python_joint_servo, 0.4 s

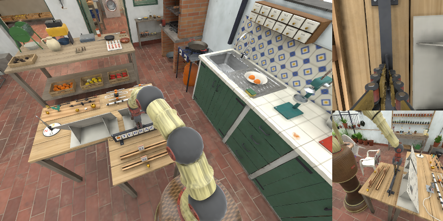R joints -5 43 34 64 0 39 -78, 710 65 145, 0 0 -100, 99 -12 0, 5. Torso joints 414. Base. Camera 51 158 1101, 57 -30 -77, -46 -89 0
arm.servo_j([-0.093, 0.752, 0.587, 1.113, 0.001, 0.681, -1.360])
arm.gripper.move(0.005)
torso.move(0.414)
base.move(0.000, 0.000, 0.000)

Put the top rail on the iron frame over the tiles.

arm.servo_j([-0.093, 0.757, 0.587, 1.109, -0.001, 0.681, -1.359])
arm.gripper.move(0.023)
